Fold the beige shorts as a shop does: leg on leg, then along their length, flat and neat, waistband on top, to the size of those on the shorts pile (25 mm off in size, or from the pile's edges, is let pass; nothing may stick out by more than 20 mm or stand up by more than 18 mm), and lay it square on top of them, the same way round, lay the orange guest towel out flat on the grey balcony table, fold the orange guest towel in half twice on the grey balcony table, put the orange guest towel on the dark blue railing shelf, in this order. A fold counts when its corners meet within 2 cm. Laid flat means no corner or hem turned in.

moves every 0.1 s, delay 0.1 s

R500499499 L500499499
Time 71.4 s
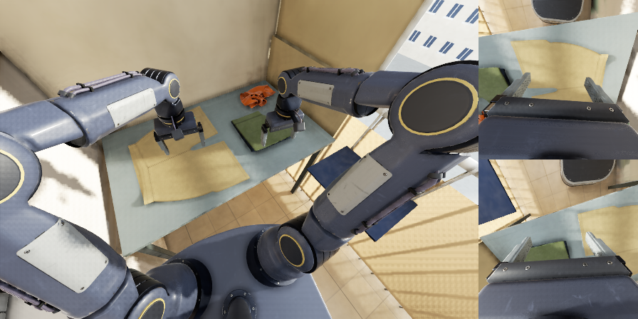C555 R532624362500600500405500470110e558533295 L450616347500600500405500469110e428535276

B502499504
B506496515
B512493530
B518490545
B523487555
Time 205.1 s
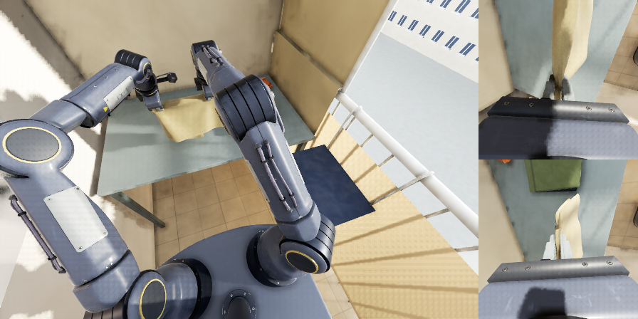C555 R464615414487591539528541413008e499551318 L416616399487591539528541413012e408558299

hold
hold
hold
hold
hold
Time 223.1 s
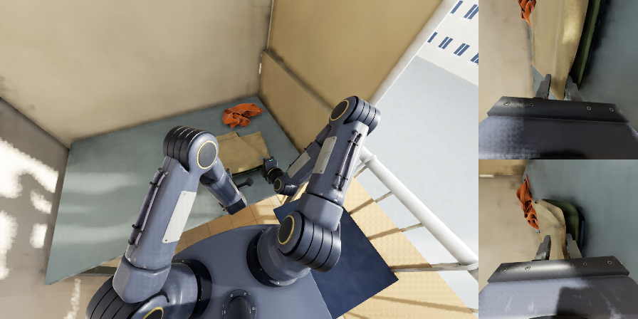C555 R524677375473549583515587454030e572580343 L476677360473548584515588455029e470573312

R504499486 L505501484
R504499486e509506497 L504501484
R504499486e510506497 L504502484
R504498486499500500500e505501497 L505501484498500499500
R504497487 L505499484497500499500
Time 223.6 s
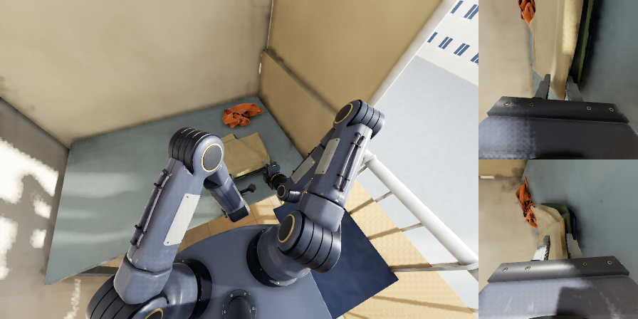C555 R526677368473549583515587454032e576582342 L478676353473548584515588455031e473573311

R503496488498500499500 L503498486497500499500
R503495490 L503497489
R502496493 L502496493499500500500
R501497495 L501497495499500500500
R500498497499500500500 L500498497
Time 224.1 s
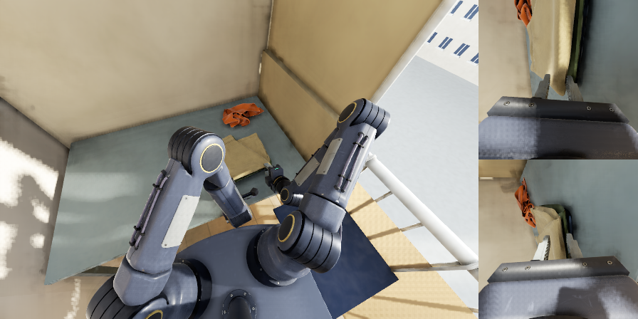C555 R528675363473551582516586452032e577579341 L480675348473551582516586451032e474571309

hold
L500499499
hold
hold
R500499498499500499500 L500499498498500499500
R500498497496500498500 L501499496496500498503
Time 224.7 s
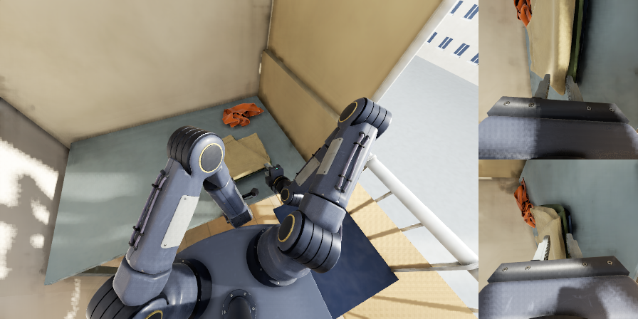C555 R528675363473552581516585451032e577579340 L480675347473552581516586451032e474570309

R500497497493500498500 L501499494493500497500
R500496497491500497505 L501498493491501497505
R501495497488502497500 L501496493489502498500
R501492497487504498508 L502494493487504499504
R501489497489508501500 L502490494488508501500
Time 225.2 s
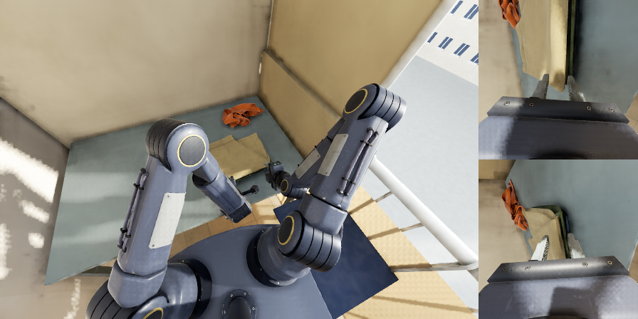C555 R529673362477566572518575437041e572566335 L482674344478566572518575437041e466564308

R500487497491513503504 L501487495491512503504
R500486498491514504500 L501485495492514504500
R500486499491514505504 L501485496492514504504
R500487499492515505500 L501486496491514505500
R499490498492514504503 L500489497491514505500
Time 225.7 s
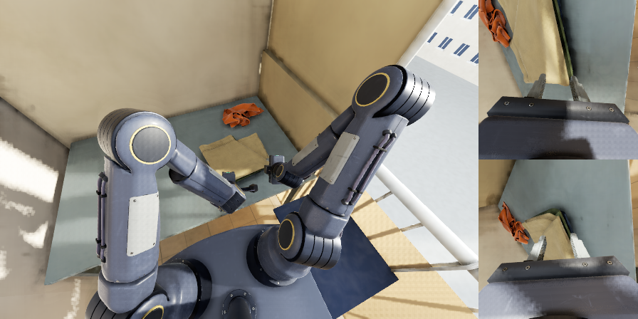C555 R529666361488577563496563422048e565549323 L483667342489577563497563423049e455553302

R499494499492514504500 L500493498492514504500
R499498499492514505500 L500498498492514504505
R499500499491514505500e493495496 L500500499492514505500
R499500500492514504505 L500500499492514505500
R498500500492514504500 L500501499491515505500
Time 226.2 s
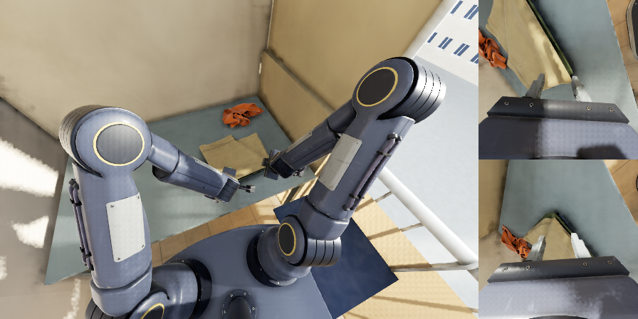C555 R529665361496585552470548418056e560543317 L483665342497585552470549418054e448548298

R497500501491514504500 L500501501491514505505
R497500502491514505500 L500500502492514504500
R496500502492514505504 L501500502492515504500
R496500502492515504500 L500500502492515505500
R496500503492514504503 L499500503492514505504
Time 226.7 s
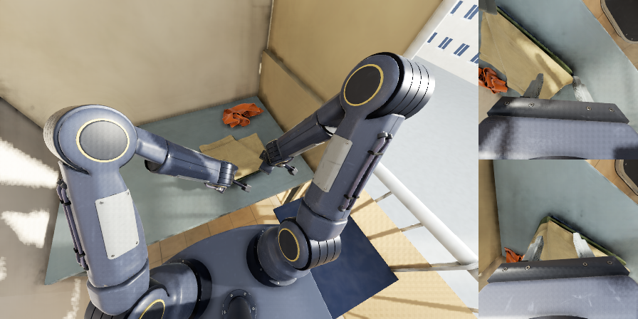C555 R527665363501593538445532423060e553541317 L484665343501592538444532423059e441548299

R496500503492514505500 L500500505492514505500
R496501504492515505500 L500500505491514505500
R495501504491515505500 L500500506491515504500
R493500505491514505504 L500500507492515504505
R493499505492514504500 L500501507492514505500
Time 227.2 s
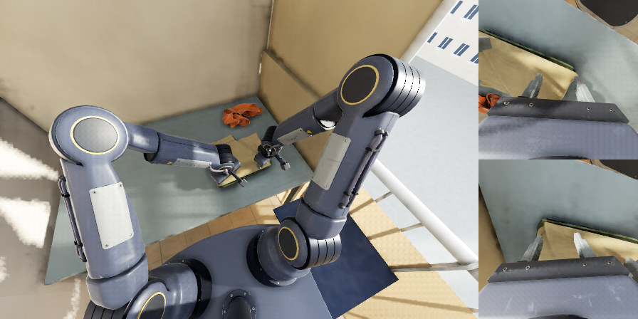C555 R525666365501597524425517436063e553543320 L484665346501597524425517436063e432555305

R494499505492514504500 L500500507492514505500
R494500505493512504500e512512510 L499500507493512504500
R495500504494509504500e514512509 L499500506495510503500
R497499502496507503500e511509507 L499499504496507502500
R497499502498505502503 L499499502497505502503
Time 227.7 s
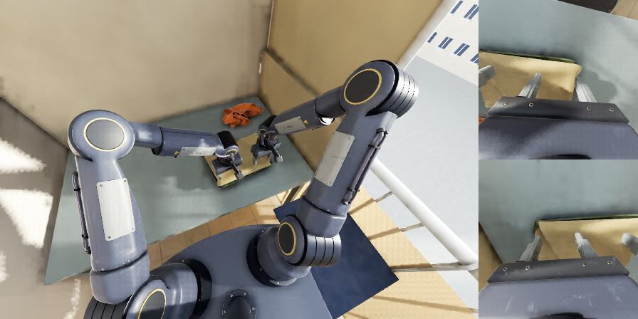C555 R522666368497600509411501455067e559548324 L484666350497599510411502455068e430563311

hold
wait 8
L499500499
hold
hold
hold
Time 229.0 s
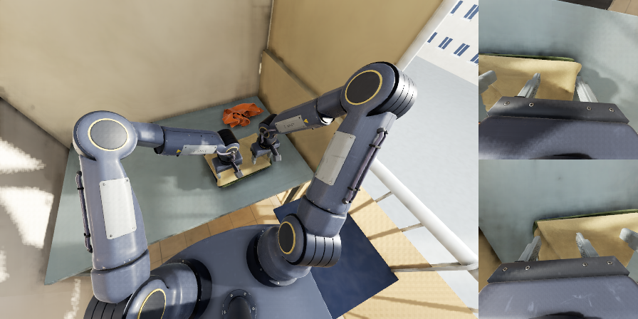C555 R522666369496600508409500458070e560549325 L483666351496600508409500458071e430564312

R499501499e503504503 L500501499
R499503499499500499500e504506505 L500503499
R499506498e503508508 L500506499499500499500
R497508498e501508509 L500508500
R497511498499500500500 L500510500
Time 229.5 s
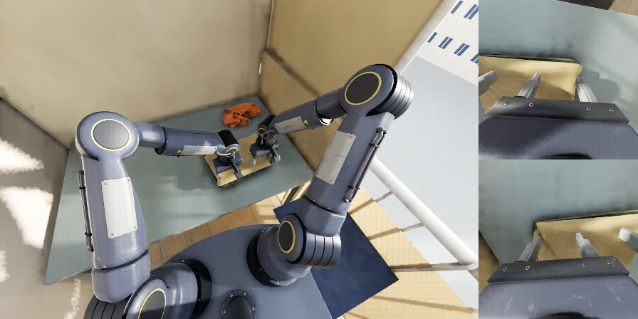C555 R521668369497600507409500458070e561551327 L484668351497600507409500458071e430565313

R497513498 L500513499499500500500
R497515498499500499500 L500514499
R498515498499500499500 L499514499499500499500
R499514499 L499514499499500499500
R499513499 L500514499499500500497
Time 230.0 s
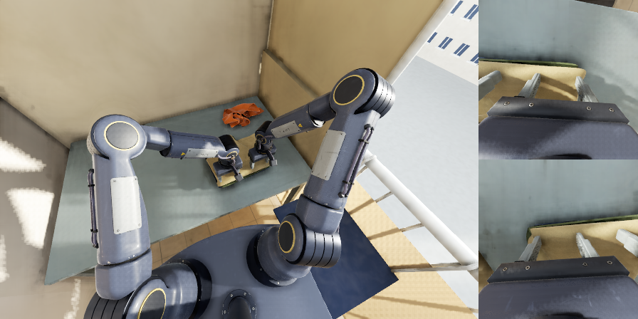C555 R520676368498600505409500458070e560556333 L484676351498600505409500458071e431570316

R499512499500500500497 L500512498500500500509
R500511499500500500496 L499511498
R501509498500500499509 L498510498
R501509499500500499490 L498509498
hold
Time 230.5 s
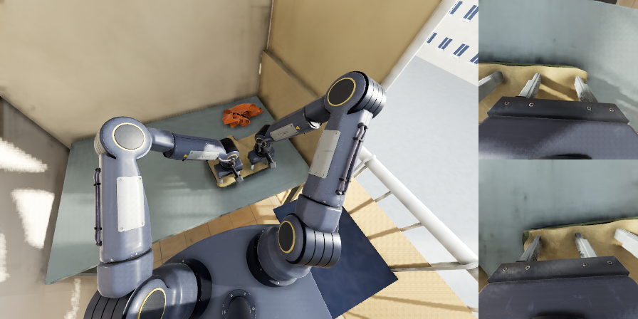C555 R519680369496600505409499458068e559559337 L484680352498600505409500458069e432573318

R502508499500500498500
hold
R503508499500500498506
hold
hold
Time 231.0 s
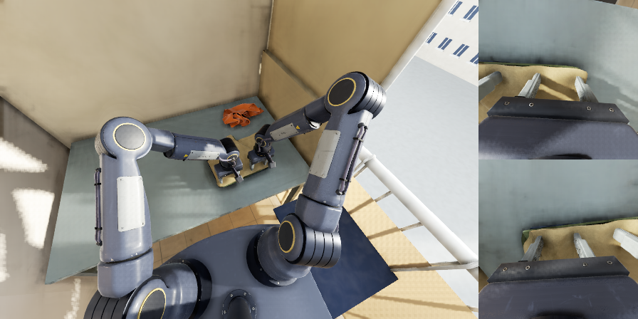C555 R519680369496600505409498458062e559560337 L484679352498600505409500458070e432573319

hold
R502508499
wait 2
R502507499 L499507498
R502506499 L499506499
R502505499 L499505499
R501503500 L499503499
R501503500500501498500 L499503500500501500500
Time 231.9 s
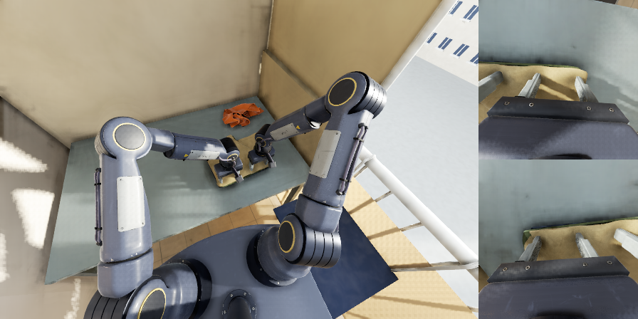C555 R519680369496600505409499458070e559559337 L484679352497600505409500458070e432573318

R501503500501502499500 L498504501500502500500
R501503501501503499500 L498504502500503499500
R501503501500504499500 L497503503500503499500
R500503502500504499500 L497503505501503500500
R500504503501503499500 L496504507501503500500e502502501
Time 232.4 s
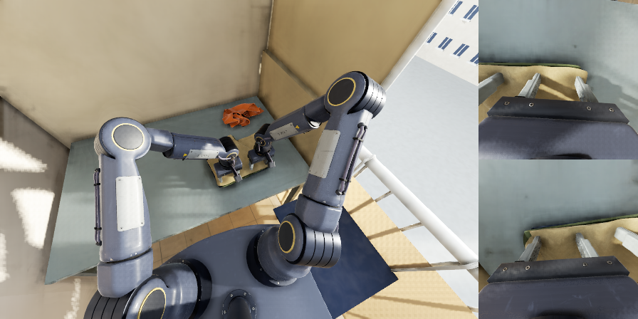C555 R519680369497600504408499461070e559559337 L484679353498600504408500461070e431574319

R500503503501503499500 L496503507501503500500e501502501
R500503504501504499500 L495503508501503500500
R499503505501504499500 L495504509501503500500
R499503505501503499500 L494503510501503501500
R499504505501503499500 L494503509500503501500
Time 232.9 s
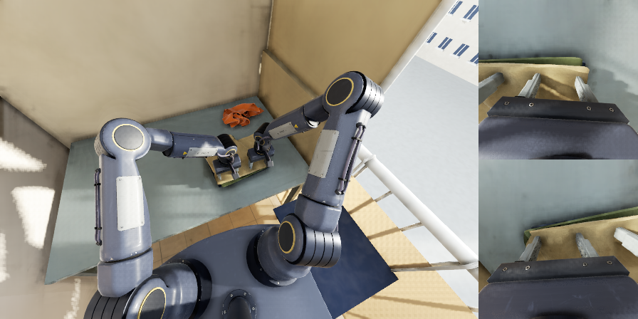C555 R519680370497600504406499466070e558560337 L483679356499600505406501466070e430575319

R499503504 L495503508
R499503503501502499500 L496503505501502500500
R500503503 L496503504
hold
hold
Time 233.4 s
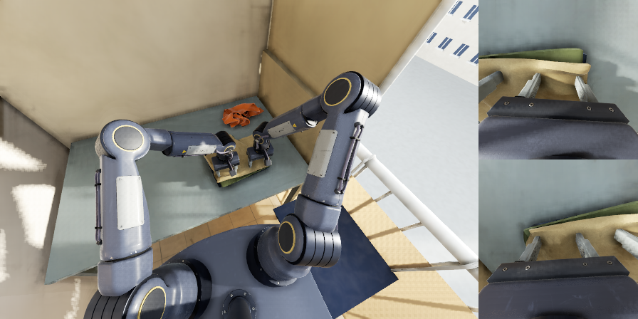C555 R519680372498600504405499469070e557560338 L481679360499600505405501470070e429577320

hold
L498503500
R500504501 L498503499500499501500
R500503500501499500500 L499503497500498501500
R500503499 L500503496501498501500
R501504498501498499500 L500503493501498501500
R501503497501497499500 L501503491500497500500
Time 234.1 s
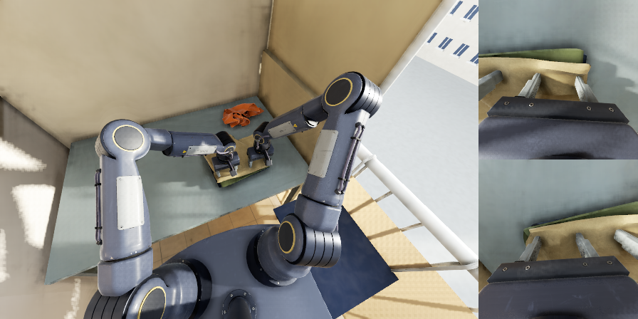C555 R519680372497600505405499468070e558560337 L482679359499600505405501468070e429576319

R501503495500497499500 L502503490499497500500
R502504494500497499500 L503503489499497501500
R502503494500496499500 L503503488499497501500
R502503493500496499500 L502503488500497500500
R502504493500497499500e496500501 L502503489500497500500
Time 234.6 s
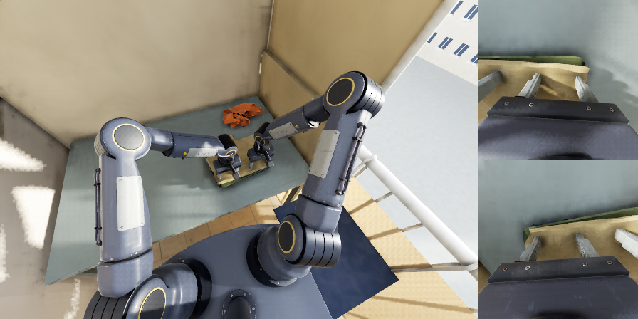C555 R519680370497600505407499463070e559559336 L483679356498600505407500463070e431574318

R502503493499497499500e496500501 L503503488499497500500
R502503493499497499500 L503503489
R502503494499497499500 L502503491499498500500
R502503495 L501504492499498500500
R502503495
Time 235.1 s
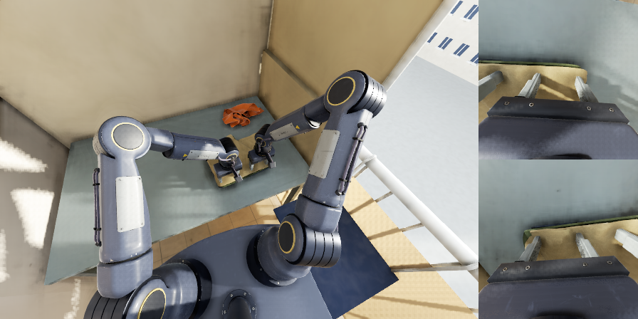C555 R520680369497600505409499458070e558559336 L484679352498600506409500458070e432572317

R501503496500499499500 L500503495
hold
hold
hold
R501500497 L500501497
R501497497 L500497497
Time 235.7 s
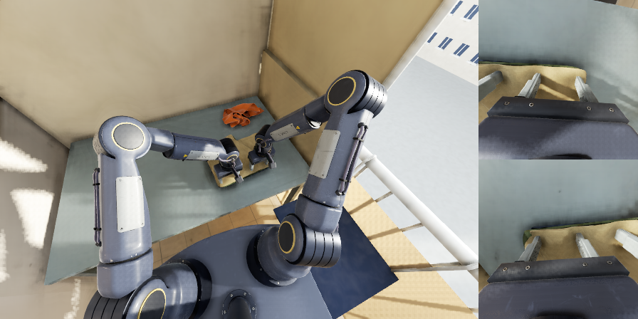C555 R520680368497600506410499457070e558558336 L484679351498600506409500458070e432572317

R500492498 L500493497
R500488498 L500489498
R500488499501500500500 L500488499501499500500
R500490498503500501500 L500490498503499501500
R502492494506499502500 L502494493506500503500
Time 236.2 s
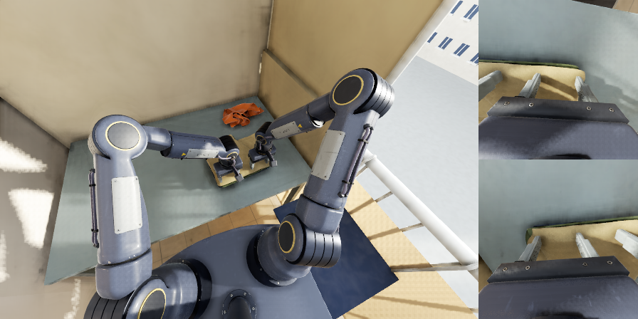C555 R520676368497600506410500457070e560556333 L484675351498600505410500457070e431570316

R505494490508499503500 L505496488508500504500
R508497486509500505500 L507497484509499504500e524482490
R508498485510500505500 L507498484510499505500
R506499488508499504500 L505500487508500504500
R503501493506499503500 L503501492506500503500
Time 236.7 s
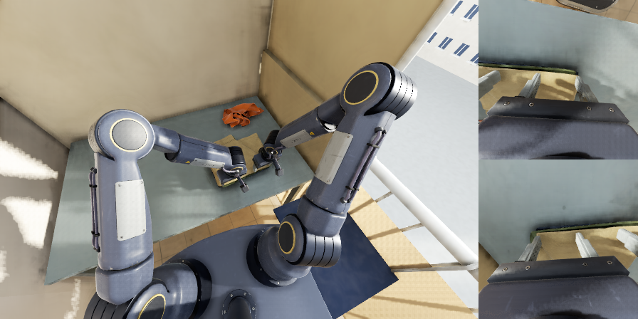C555 R523673363490597520410500457070e559549325 L487673345490598520410500456070e441561311

R503502497506500502500e487495498 L502502495506500502500
R503504493505500502500 L502504495506500502500
R503507492504499502500e512508505 L502506495505499503500
R502509495504499502500e524515508 L502508495505499503500
R502508498505500503500e530518508 L502508497505500503500
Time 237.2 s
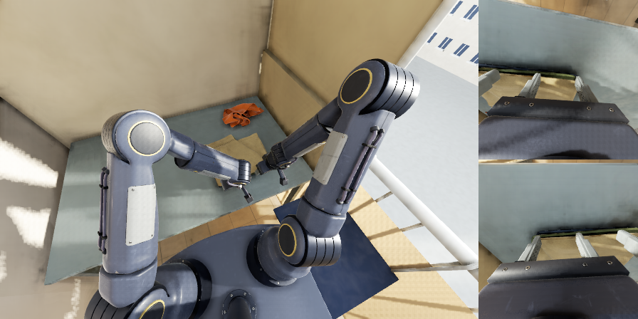C555 R525675360486594530411500455070e558548324 L489675342485594530410500456070e450559309

R501510499506500503500e529521509 L501511497505500502500
R500513500505500503500e525524512 L501514499505500502500
R499514501504500502500 L500515500
R499512501 L499512501
R498509501 L499510501
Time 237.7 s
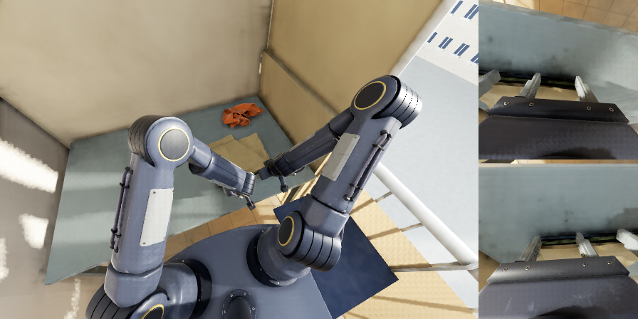C555 R526681360481591537410500455070e572559330 L489681342482591538410500456070e459563309

R499506501 L499507501
R500504500 L499504500
hold
hold
hold
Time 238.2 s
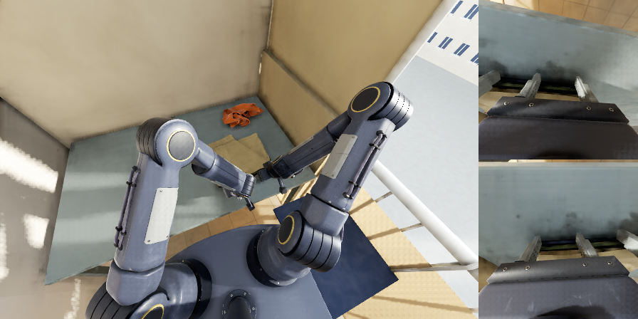C555 R525685360481591538411500455070e573563332 L489685342481591538410500456070e461565311

R499499500501500500500 L499499500501500501500
R498499502 L499499501502499501500
R498499503502500501500 L499499503503500501500
R497499504504500502500 L498499504503500501500
R497499505504500502500 L497500505503500502500
R497499505503501502500 L497500506503501502500
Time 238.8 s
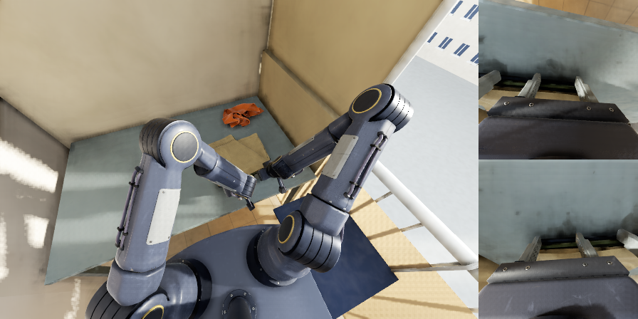C555 R525685362480589541411500455070e575565333 L489685344480589541411500455070e462565310

R497499505502502501500 L497499506502502501500
R498499504501503500500 L497499506501503500500
R498499504501503500500 L496499507501503500500
R498500504500503500500 L496500507500503500500
R498499503500503500500 L497500507500503500500
